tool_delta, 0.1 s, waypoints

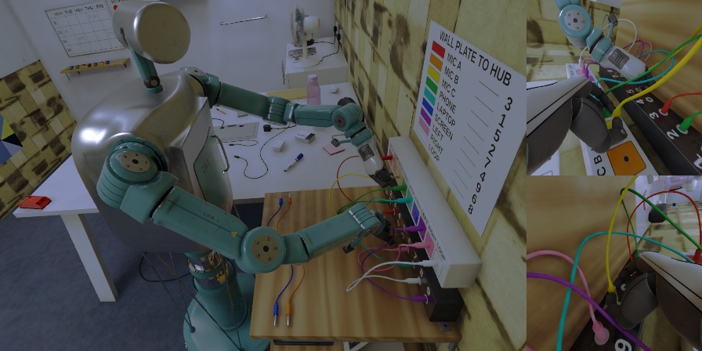R 273 749 606, 63 77 -12, 5 12 99, 2, tips 18 35 106, 18 58 108, 7 45 62. L 282 605 705, 64 77 3, 10 -12 99, 2, tips 19 -35 107, 19 -58 108, 7 -45 63. Base. Camera 778, -9 60 79, 99 15 0

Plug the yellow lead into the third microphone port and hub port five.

R500500500501500500498t502518489i504483489m500499500 L500500501499500499499t501482490i503517488m500500500 B500500500
